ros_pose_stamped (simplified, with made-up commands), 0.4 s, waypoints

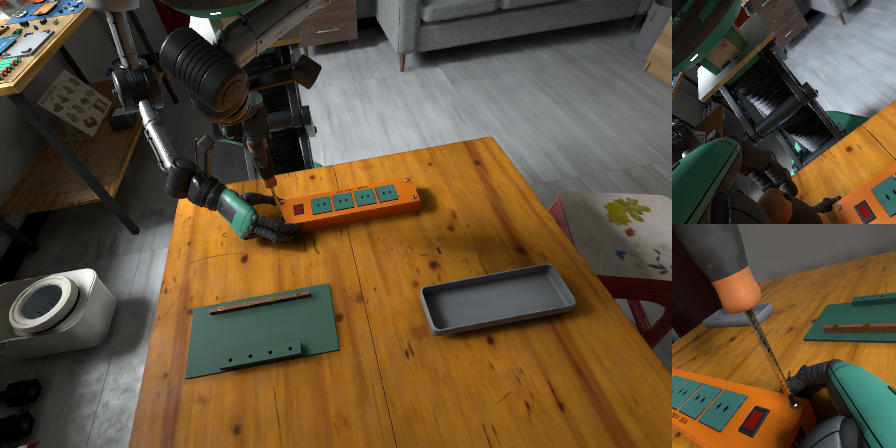R 467 48 704, -20 81 -55, 97 24 0, 68, tips 15 6 124, 23 91 125, 7 89 125, -10 42 56, -22 42 51. L 496 47 896, -5 -4 -100, 100 3 -5, 24, tips 15 -27 124, 23 -66 125, 6 -67 126, -10 -43 56, -21 -38 53. Base. Camera 961 143 1237, -64 0 -77, 13 99 -10
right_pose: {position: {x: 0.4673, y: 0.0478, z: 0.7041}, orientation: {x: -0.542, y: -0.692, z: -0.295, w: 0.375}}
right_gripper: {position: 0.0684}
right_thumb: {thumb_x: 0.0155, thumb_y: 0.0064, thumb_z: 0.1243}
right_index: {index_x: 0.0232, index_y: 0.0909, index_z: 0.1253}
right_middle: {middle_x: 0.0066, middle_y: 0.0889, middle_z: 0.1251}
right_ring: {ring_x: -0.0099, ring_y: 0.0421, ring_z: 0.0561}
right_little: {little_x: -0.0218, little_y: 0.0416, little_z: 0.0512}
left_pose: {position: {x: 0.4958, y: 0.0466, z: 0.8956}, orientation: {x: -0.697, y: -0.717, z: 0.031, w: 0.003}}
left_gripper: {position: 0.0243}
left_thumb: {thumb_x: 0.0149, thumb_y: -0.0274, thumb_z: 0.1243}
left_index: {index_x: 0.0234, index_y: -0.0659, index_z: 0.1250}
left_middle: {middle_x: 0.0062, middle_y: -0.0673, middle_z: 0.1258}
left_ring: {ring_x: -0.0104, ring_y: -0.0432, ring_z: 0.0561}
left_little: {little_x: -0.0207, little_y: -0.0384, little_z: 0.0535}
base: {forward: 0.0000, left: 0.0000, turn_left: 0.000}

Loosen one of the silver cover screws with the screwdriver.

right_pose: {position: {x: 0.4676, y: 0.0479, z: 0.7043}, orientation: {x: -0.541, y: -0.693, z: -0.293, w: 0.376}}
right_gripper: {position: 0.0541}
right_thumb: {thumb_x: 0.0165, thumb_y: 0.0358, thumb_z: 0.1204}
right_index: {index_x: 0.0222, index_y: 0.0739, index_z: 0.1253}
right_middle: {middle_x: 0.0064, middle_y: 0.0728, middle_z: 0.1230}
right_ring: {ring_x: -0.0101, ring_y: 0.0424, ring_z: 0.0560}
right_little: {little_x: -0.0209, little_y: 0.0402, little_z: 0.0523}
left_pose: {position: {x: 0.4939, y: 0.0469, z: 0.8916}, orientation: {x: -0.522, y: -0.852, z: 0.030, w: -0.004}}
left_gripper: {position: 0.0103}
left_thumb: {thumb_x: 0.0169, thumb_y: -0.0544, thumb_z: 0.1151}
left_index: {index_x: 0.0216, index_y: -0.0536, index_z: 0.1209}
left_middle: {middle_x: 0.0057, middle_y: -0.0522, middle_z: 0.1199}
left_ring: {ring_x: -0.0097, ring_y: -0.0425, ring_z: 0.0562}
left_little: {little_x: -0.0198, little_y: -0.0384, little_z: 0.0540}
base: {forward: -0.0001, left: -0.0004, turn_left: 0.000}
